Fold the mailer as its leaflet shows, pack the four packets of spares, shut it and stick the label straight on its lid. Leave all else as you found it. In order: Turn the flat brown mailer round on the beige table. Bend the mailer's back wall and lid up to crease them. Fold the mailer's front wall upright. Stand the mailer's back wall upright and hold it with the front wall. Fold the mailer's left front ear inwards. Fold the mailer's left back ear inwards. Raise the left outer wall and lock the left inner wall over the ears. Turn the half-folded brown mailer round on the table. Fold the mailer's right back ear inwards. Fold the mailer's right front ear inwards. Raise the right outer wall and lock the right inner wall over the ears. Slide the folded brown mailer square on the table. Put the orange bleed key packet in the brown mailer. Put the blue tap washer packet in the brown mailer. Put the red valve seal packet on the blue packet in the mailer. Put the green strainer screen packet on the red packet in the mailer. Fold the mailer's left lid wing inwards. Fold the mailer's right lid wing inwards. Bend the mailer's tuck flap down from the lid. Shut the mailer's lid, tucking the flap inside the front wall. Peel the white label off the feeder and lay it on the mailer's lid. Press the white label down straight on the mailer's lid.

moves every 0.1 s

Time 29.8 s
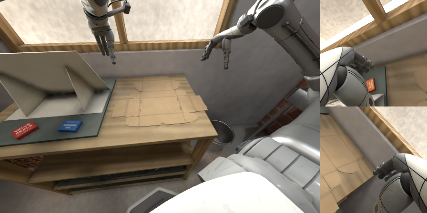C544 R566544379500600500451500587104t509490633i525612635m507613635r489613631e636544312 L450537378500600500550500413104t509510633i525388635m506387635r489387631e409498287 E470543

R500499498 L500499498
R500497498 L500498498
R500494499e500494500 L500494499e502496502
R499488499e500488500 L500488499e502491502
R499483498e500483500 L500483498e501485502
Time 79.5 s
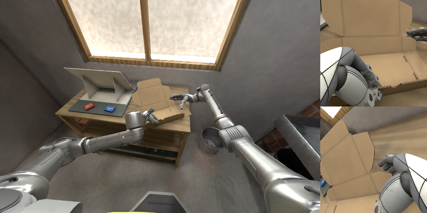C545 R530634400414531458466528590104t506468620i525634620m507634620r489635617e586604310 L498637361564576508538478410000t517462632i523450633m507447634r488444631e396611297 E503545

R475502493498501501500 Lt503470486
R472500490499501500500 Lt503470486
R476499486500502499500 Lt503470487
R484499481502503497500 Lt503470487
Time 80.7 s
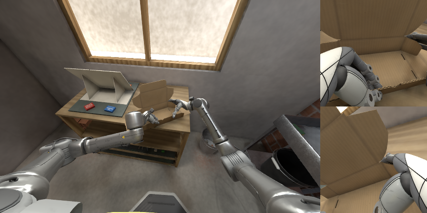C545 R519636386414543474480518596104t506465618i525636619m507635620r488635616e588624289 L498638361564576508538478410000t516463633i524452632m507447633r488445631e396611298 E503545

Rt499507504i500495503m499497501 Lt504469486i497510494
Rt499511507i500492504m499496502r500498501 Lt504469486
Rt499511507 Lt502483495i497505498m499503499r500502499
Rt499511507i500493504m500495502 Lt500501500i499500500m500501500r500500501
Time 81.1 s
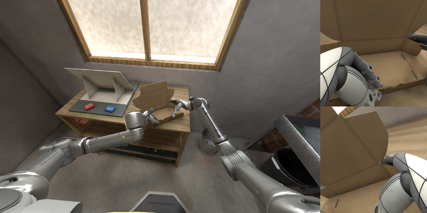C545 R519636386414543473480519596104t506467620i524631621m506634621r488634617e588624290 L498638361564577508538478410000t516464633i524451633m507447633r488445631e396611298 E503545

Rt499508505i500497503m500497502r500499500 Lm500499500r500499500
Rt500506503i501499501m500498501 Li501499500
Rt500504502i501500500r500501500 Lt500499500i501499500m500498500r500498499
Rt500504502m500499500r500501500 Lt500500499i501498500r500498500
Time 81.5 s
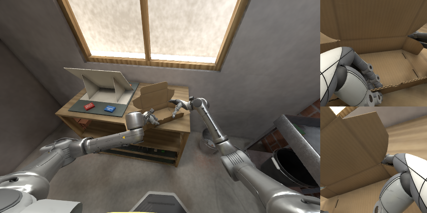C545 R519636385414543473480519596104t506467619i525631621m507633621r488635616e588624289 L498639360564577508538478410003t516466633i525450633m507446633r488443631e396611297 E503545

Rt500503502i500501500m500500501 Lt499503499i501494500m501495500r500495500
Rt500503502 Lt499508500i502484502m500487501r500491500
Rt500503502m500499500 Lt498512501i501482502m500483501r500485500
Rt500507504i500497501m500498500 Lt498511501i499482502m499485501r500489500
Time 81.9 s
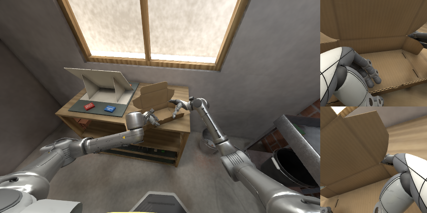C545 R519636385414544473480519596104t506464617i525633621m507634621r488635616e588624289 L498639360564577508538478410024t515474633i527435634m507433634r488433631e397611297 E503545

Rt500509505r500499500 Lt498509501i499485501m499487501r500488501
Rt500509506 Lt499509501i499486501m499488501r500487501
Rt500509506 Lt498510500i499488500m500488500r500487500
Rt500508505 Lt498510500i499489500m500489500r500488500
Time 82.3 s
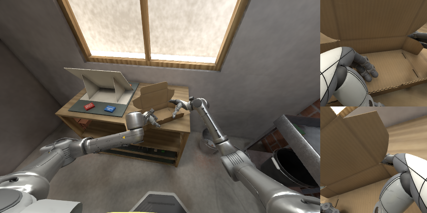C545 R519636385414543473479519596104t506465618i525632621m507633621r488635616e588624289 L498639360564577508538478410057t512488634i525415635m507415635r488415631e396611297 E503545

Rt500508505r501500500 Lt499506500
Rt500508505 Lt500502500
Lt500498500
hold
Rt500508505i500498502 L500497499t500497500
Rt500508505 L500492499500501500500
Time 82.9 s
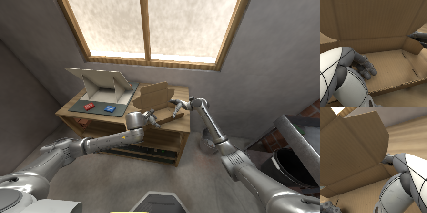C545 R519636385414543473479519596104t506465618i525632621m507633621r489635616e588624289 L498639360564577508538478410064t512490634i525410635m507410635r488409632e397611297 E503545

Rt500507504i500499501 L500483498500502500500
Rt500506503 L500474497500503500500
Rt500505503m500499501r500501500 L491472494502503501500e488485505
Rt500506504 L475478490505502502500e474485492
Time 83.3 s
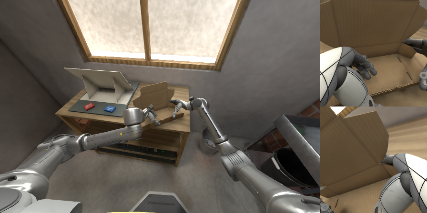C545 R519636385414543473479519596104t506465617i525632621m507633621r489635616e588624289 L498631359564577506535478409063t512489634i525410635m507410635r488409632e394607299 E503545

Rt500509506i500497502m500498501r500499500 L460486487508501502500e463486477
Rt500509505i500497501 L452491485510500502500e458487466
Rt500508505 L450492484511500503500e456485459
Rt500508505i500498501r500501500 L449492484511500503500e458481455
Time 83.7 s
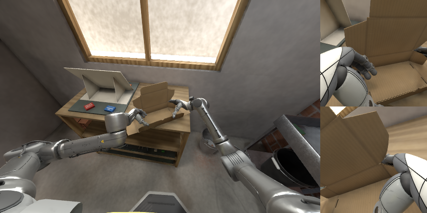C545 R519636385414543473479519596104t506465618i525631621m507633622r489635616e588624289 L482625355561578515535490407063t512489634i525410635m507410635r488409632e378601287 E503545

Rt500507504 L460494487508500502500e468483463
Rt500507504 L480498493
Rt500507504
Rt500506504i500499501
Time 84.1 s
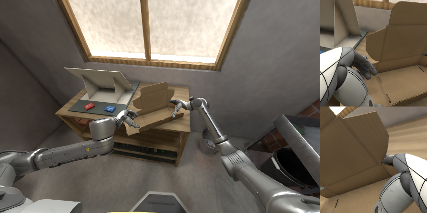C545 R519636385414544473479519596104t506466618i525631621m507633622r489636615e588624290 L469623351559577522535500406063t512489634i525410635m507410635r488409632e369597277 E503545

Rt500506504m499499500
L500500499
Rt500505503i500499500
Rt500505503 L499500499
Rt500505503
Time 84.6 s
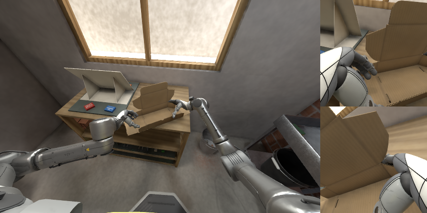C545 R519636385414543473479519596104t506465618i525632621m507633621r489636615e588624289 L469624351559577522535500406063t512489634i525410635m507410635r488409632e369597277 E503545

Rt500507505i500498501r500499500
Rt500508505 L500500500
Rt500508505m500498501
Rt500508505 L501503500
Rt500508505r500501500 L504518499500498500500
Rt500508505 L508534499500496500500
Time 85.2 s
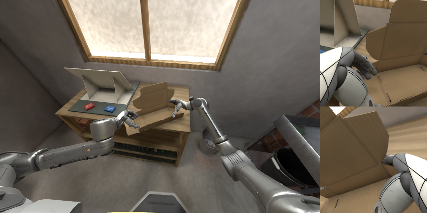C545 R519636385414544473479519596104t506465618i525631621m507633622r489635615e588624289 L469626351559577522536500407063t512489634i525410635m507410635r488409632e370599276 E503545

Rt500509505i500498502 L507537503500496501500e516526493
Rt500507504i500499501r500499500 L504529510e512516499
Rt500506503m500499500 L501516519500499500500e508505507
Rt500505503i500499500 L500507526e507500514
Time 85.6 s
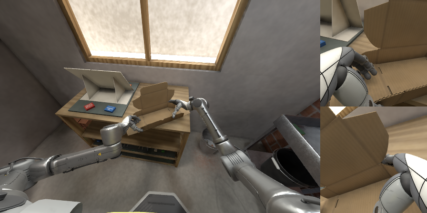C545 R519636385414543473479519596104t506466618i525631622m507633622r489635615e588624289 L471639355558578524539500408063t512489634i525410635m507410635r488409632e376607275 E503545

Rt500504503r500501500 L506500528e511500521
Ri501500500 L514499526e516504524
Rt500506504i500499501 L522499521e522508524
Rt500509505i500498502m500498501r500499501 L527499515t500498500e525510522
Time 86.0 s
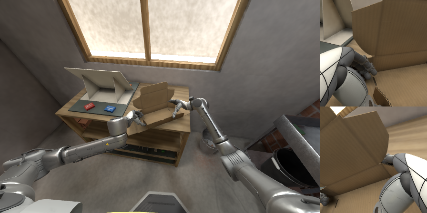C545 R519636385414544473479519596104t506465618i525632621m507633621r489637615e588624289 L476639366558578524539499408064t512490634i525410635m507410635r488409632e381608284 E503545

Rt500509505 L528499508e525512518
Rt500509505 L526499502501499500500t500498500e522511514
Rt500508505r500499501 L513500497e511506505
Rt500507505i500498501 L497498494
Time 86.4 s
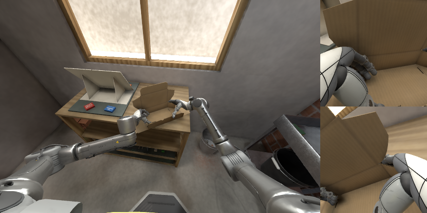C545 R518636385414543473479519596104t506466618i525631622m507632622r489636616e588624289 L485639368558578525540500408061t512487634i525410635m506410635r488409632e389611289 E503545

Rt500506504i500499500m499499500 L474497491
Rt500505503m499500500 L455497489t500503499
Ri500500499r500499500 L446496488t500502500e456472470
L445494490
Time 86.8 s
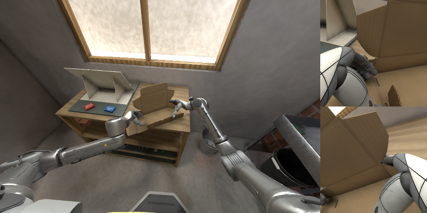C545 R518636385414543473479519596104t506465618i525631621m507633622r489635616e588624289 L470638364558578525540500408063t512488634i525410635m506410635r488409632e376605279 E503545

Rt500507505i500499501m500499501 L450494498
Rt500508506i500498502m500498501 L459496506
Rt500508505 L484501517
Rt500508505 L509505522e511505520
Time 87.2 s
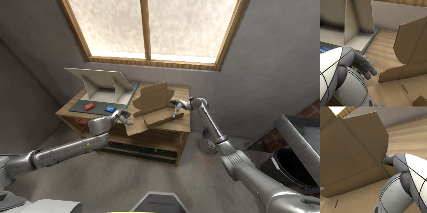C545 R519636385414544473479519596104t506466619i525631622m507633622r489635616e588624290 L454636366558577525540500408063t512489634i525410635m506410635r488409632e367595273 E503545

Rt500507504 L523506512
Rt500506504i500499501 L525503496
Rr500501500 L525502484
Rt500505503 L526501481
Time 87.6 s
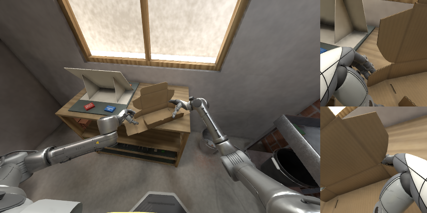C545 R519636385414544473479519596104t506466619i525631622m507632622r489635616e588624289 L463638366558578525540500408063t512489634i525408635m506410635r488409632e373601278 E503545

L529501487
Rt500504503i500499500r500499500 L531500495500500500500e522517514
Ri500500499m499500500 L531501504502498501500e526517518
Rt500505503 L529502510504497502500i501502500
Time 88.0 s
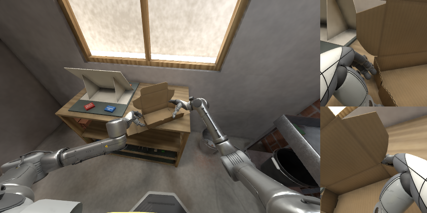C545 R519636385414544473479519596104t506464618i525631622m507632622r489635616e588624289 L473638363557578526541501409064t512489634i524408635m506410635r488409632e381609282 E503545

Rr500501500 L525502514506495503500
Rm500499500 L519501516506495503500
Ri500499501 L512501511505496502500i501500501
Rt500511507i500497502m500497501r500499501 L503500504502499501500t500501500
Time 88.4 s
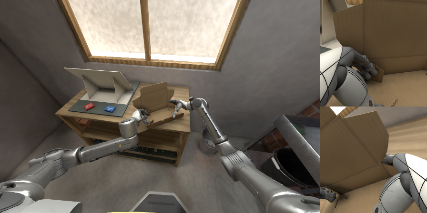C545 R518636385414544473479519596104t506463617i525632621m507633621r489636616e588624289 L482639370552577536547510412062t512488634i525411635m506410635r488409632e392616286 E503545

Rt500511507r500498501 L488499491497503498500
Rt500510507 L474497481493506497500i500499500e464478486
Rt500510507i500497502 L467496477494507498500e458472481
Rt500511507 L466495480498507500500e461472479
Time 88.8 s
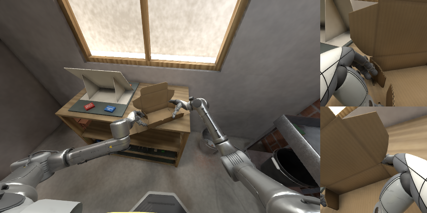C545 R518636385414544473479519596104t506465618i525631622m507632622r489634616e588624289 L475639363556578528541503409063t512489634i525410636m506410635r488409632e381609281 E503545

Rt500511506 L470497482503508504500e467476477
Rt500509505i500498501 L474498483507510508500e473479477
Rt500506504i500499501m500499501 L478500484510511510500e477481478
Rt500505503 L481501484511512510500e480483478
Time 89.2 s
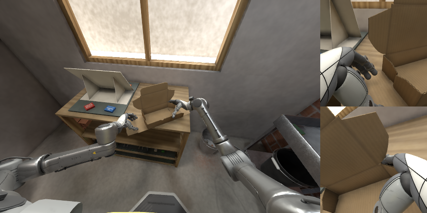C545 R519636385414543473479519596104t506467620i525631622m507632622r489634617e588624289 L463638357552581528528515405063t512489634i525410636m506410635r488409632e369600272 E503545

Rt500504502i499500500 L482502484511512510500
Ri500499500m500499500 L482501485511512510500
Rt500504503i501500500 L482501485511512510500
Rt500504503 L482501485511512509500
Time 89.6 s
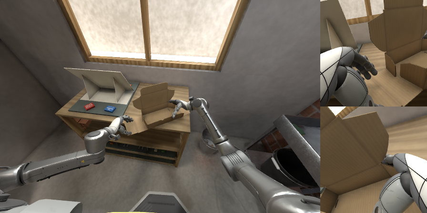C545 R519636385414544473479519596104t506465618i525631622m507633622r489634616e588624289 L455639350545583532508532406063t512489634i525410636m506410635r488409632e362594262 E503545

L482502486511512508500
L483504487512512507500
Ri500499500 L485505488513512506500
L485506488513513504500
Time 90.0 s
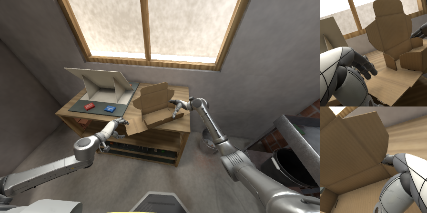C545 R519636385414544473479519596104t506464618i525632622m507633622r489634616e588624289 L448640345542582539488548413063t512489634i525410636m506410635r488409632e359593248 E503545

Rm499499500 L486508489514513503500
Rt500505503 L484511489514513502500
L481513489513512502500
L481512489513512501500
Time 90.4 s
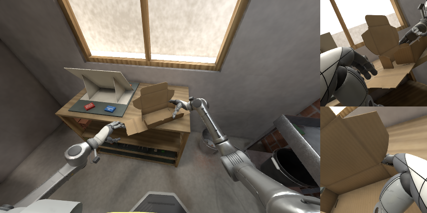C545 R519636385414544473479519596104t506464618i525632621m507633621r489635616e588624289 L441644341547575546470563428063t512489634i525410636m506410635r488409632e378616222 E503545

Rr499500500 L484510491514513500500
L486509492514513500500
L492505496510508499500e520515501
L498500499504503499500e509507502
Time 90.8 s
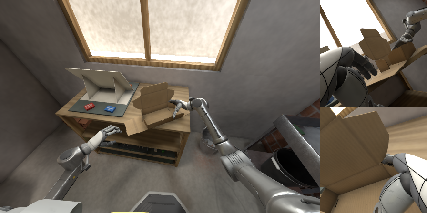C545 R518636385414544473479519596104t506464617i525632621m507633621r488635616e588624289 L435647338554567551459574446063t512489634i525410636m506410635r488409632e393627217 E503545

L502498501
hold
hold
hold
hold
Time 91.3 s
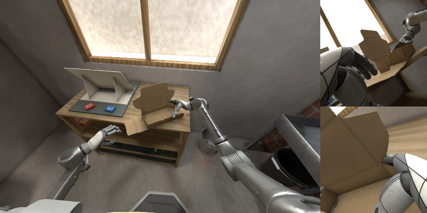C545 R518636385414544473479519596104t506464617i525632621m507633621r488635616e588624289 L436647338555567551460574446063t512489634i525410636m506410635r488409632e394627217 E503545

L501498501
hold
L501499500
hold
hold
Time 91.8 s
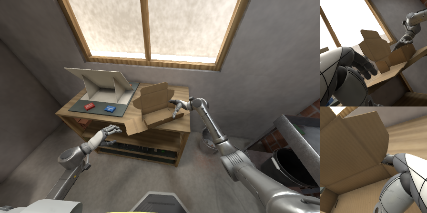C545 R518636385414544473479519596104t506464617i525632621m507633621r488635616e588624289 L436647338555567551460574446063t512489634i525410636m506410635r488409632e394627217 E503545

L502513503505504497500
L503527505511509494500
L504535507514511493500
L505532508513510493500
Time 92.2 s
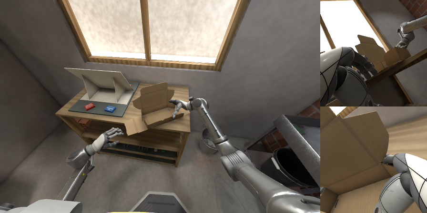C545 R518636385414544473479519596104t506464617i525632621m507633621r488635616e588624289 L437657341566554553461584463063t512489634i525410636m506410635r488409632e402634224 E503545

L511524509510508494500
L518513510506506496500
L520504510501506498500
L518499509496506498500
